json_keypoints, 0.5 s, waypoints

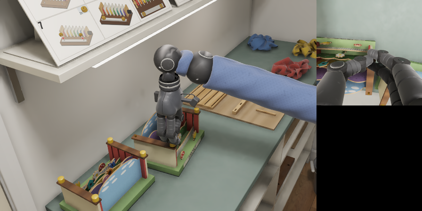R 813 -618 961, 0 0 -100, 60 80 0, 0, tips 0 -3 172, 15 5 177, -15 5 177. Base. Camera 970 212 1595, -12 -84 -52, -98 19 -7
{"arm": {"points": [813.4, -617.1, 1081.2, 807.0, -625.5, 961.2, 819.1, -609.5, 961.2], "thumb": [0.0, -2.8, 172.4], "index": [15.2, 4.8, 176.6], "middle": [-15.2, 4.6, 176.8]}, "base": [0.0, 0.0, 0.000]}

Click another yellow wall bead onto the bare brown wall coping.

{"arm": {"points": [811.5, -614.9, 1060.4, 805.0, -623.4, 940.5, 817.0, -607.5, 940.3], "thumb": [0.0, 12.5, 165.0], "index": [15.2, -10.4, 169.4], "middle": [-15.2, -11.5, 169.7]}, "base": [0.1, 0.0, 0.001]}
